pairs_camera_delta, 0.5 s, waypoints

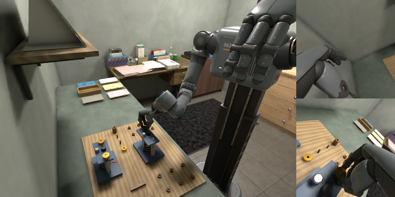R -13 145 844, -3 88 48, -70 -36 62, 6, tips 18 32 122, 25 65 125, 6 44 116, -14 43 57. L 192 -63 304, -1 88 48, 76 -31 58, 96, tips 17 13 122, 29 -106 123, 6 -107 125, -18 -107 121. Base. Camera 674, 1 -88 -48

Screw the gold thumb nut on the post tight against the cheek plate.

R: position x=-7 y=-14 z=-8 rotation rx=-0.2 ry=+0.0 rz=-0.1 grip=+8 thumb thumb_x=+0 thumb_y=-3 thumb_z=+0 index index_x=+0 index_y=+4 index_z=+0 middle middle_x=+0 middle_y=+8 middle_z=+4 ring ring_x=+0 ring_y=+0 ring_z=+0 | L: position x=-1 y=+1 z=+0 | base forward=+0 left=+0 turn_left=+0.0
